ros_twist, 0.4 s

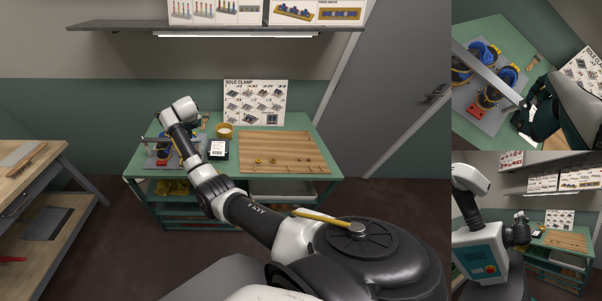R 668 -204 211, 0 0 -100, 92 -38 0, 9, tips 18 30 107, 18 62 108, 6 45 63, -10 42 56, -22 42 51. Base. Head -30 45. Camera 64 -43 710, 61 -35 -71, -50 -87 0

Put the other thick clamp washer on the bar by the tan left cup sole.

twist: {linear: {x: 0.016, y: 0.031, z: 0.011}, angular: {x: 0.01, y: 0.00, z: 0.07}}
gripper: {position: 0.000}
thumb: {thumb_x: 0.000, thumb_y: 0.000, thumb_z: 0.000}
index: {index_x: 0.000, index_y: 0.000, index_z: 0.000}
middle: {middle_x: 0.000, middle_y: 0.000, middle_z: 0.000}
ring: {ring_x: 0.000, ring_y: 0.000, ring_z: 0.000}
little: {little_x: 0.000, little_y: 0.000, little_z: 0.000}
cmd_vel: {linear: {x: 0.000, y: 0.000}, angular: {z: 0.000}}
head: {pan: 0.00, tilt: 0.00}
